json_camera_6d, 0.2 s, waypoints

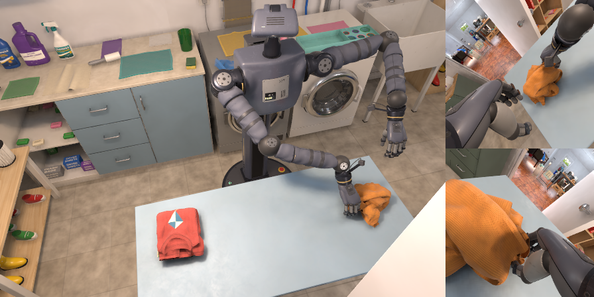R 561 258 1358, 6 66 75, 39 68 -62, 23, tips 16 34 122, 21 70 124, 4 74 124, -13 72 122, -28 74 109. L 716 3 1337, 6 66 75, 4 -75 66, 49, tips 15 -15 125, 21 -79 125, 4 -79 126, -13 -80 122, -28 -81 109. Base. Camera 1237, -6 -66 -75
{"right": {"position": [0.561, 0.258, 1.358], "rotation": [0.919, -0.329, 0.217, 0.390, 0.678, -0.623], "gripper": 0.023, "thumb": [0.016, 0.034, 0.122], "index": [0.021, 0.070, 0.124], "middle": [0.004, 0.074, 0.124], "ring": [-0.013, 0.072, 0.122], "little": [-0.028, 0.074, 0.109]}, "left": {"position": [0.716, 0.003, 1.337], "rotation": [-0.998, 0.011, 0.069, 0.037, -0.753, 0.657], "gripper": 0.049, "thumb": [0.015, -0.015, 0.125], "index": [0.021, -0.079, 0.125], "middle": [0.004, -0.079, 0.126], "ring": [-0.013, -0.080, 0.122], "little": [-0.028, -0.081, 0.109]}, "base": [0.000, 0.000, 0.000]}

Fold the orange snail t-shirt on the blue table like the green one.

{"right": {"position": [0.562, 0.258, 1.358], "rotation": [0.919, -0.329, 0.218, 0.391, 0.679, -0.622], "gripper": 0.007, "thumb": [0.016, 0.045, 0.119], "index": [0.020, 0.062, 0.123], "middle": [0.004, 0.069, 0.123], "ring": [-0.013, 0.068, 0.122], "little": [-0.028, 0.070, 0.109]}, "left": {"position": [0.716, 0.003, 1.337], "rotation": [-0.998, 0.011, 0.069, 0.037, -0.753, 0.657], "gripper": 0.049, "thumb": [0.015, -0.014, 0.125], "index": [0.021, -0.078, 0.125], "middle": [0.004, -0.079, 0.126], "ring": [-0.013, -0.080, 0.122], "little": [-0.028, -0.081, 0.109]}, "base": [0.000, 0.000, 0.000]}
